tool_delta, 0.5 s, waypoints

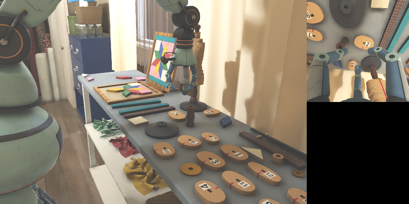R 107 267 905, -1 100 0, -8 0 100, 57, tips 0 -36 146, 32 18 146, -31 18 147. Base. Camera 394, 0 33 94, 100 1 0

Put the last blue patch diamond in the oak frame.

R371454559500499499499t500500500i500500500m499499500 B500500500
